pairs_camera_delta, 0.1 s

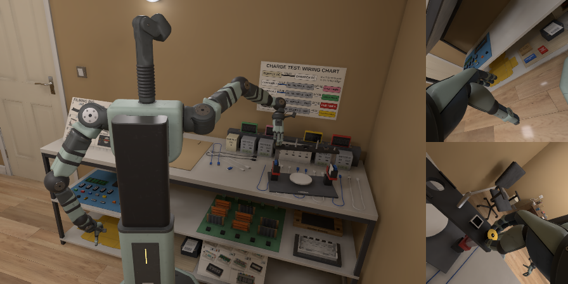R 338 3 1548, -2 91 40, -15 40 -91, 20, tips 13 23 104, 19 56 105, 5 56 105, -9 36 47. L -586 490 1554, -2 91 41, 4 41 -91, 81, tips 13 10 103, 18 -89 104, 3 -90 105, -11 -90 102. Base. Camera 1620, 3 -92 -40

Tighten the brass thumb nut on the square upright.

R: position x=+0 y=+0 z=-1 rotation rx=-0.7 ry=+26.4 rz=+12.0 grip=-15 thumb thumb_x=+3 thumb_y=+20 thumb_z=-7 index index_x=-1 index_y=-9 index_z=-3 middle middle_x=+0 middle_y=-11 middle_z=-4 ring ring_x=+0 ring_y=+0 ring_z=+0 | L: thumb thumb_x=+0 thumb_y=+0 thumb_z=+0 | base forward=+0 left=+0 turn_left=+0.0
